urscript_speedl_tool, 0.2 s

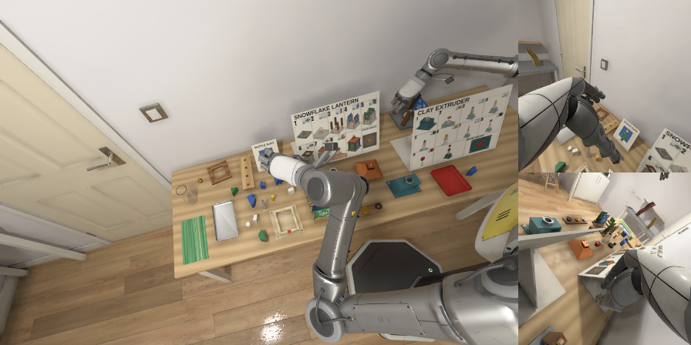R 532 888 804, -6 100 7, -84 -1 -55, 4, tips 16 36 134, 17 65 136, 7 47 80, -11 44 71. L -8 595 398, 7 72 69, 97 11 -22, 104, tips 9 10 133, 25 -112 135, 7 -113 135, -11 -113 131. Base. Camera 1853, -13 86 50, 99 15 0

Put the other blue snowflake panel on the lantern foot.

speedl(in_tool([-0.006, 0.239, -0.015, -0.02, 0.01, -0.49]), a=5) # right
rq_move(246) # right
set_thumb([0.000, 0.000, 0.000]) # right
set_index([0.000, 0.000, 0.000]) # right
set_middle([0.000, 0.000, 0.000]) # right
set_ring([0.000, 0.000, 0.000]) # right
speedl(in_tool([0.000, 0.000, 0.000, 0.00, 0.00, 0.00]), a=5) # left
rq_move(0) # left
set_thumb([0.000, 0.000, 0.000]) # left
set_index([0.000, 0.000, 0.000]) # left
set_middle([0.000, 0.000, 0.000]) # left
set_ring([0.000, 0.000, 0.000]) # left
set_base([0.000, 0.000, 0.00])
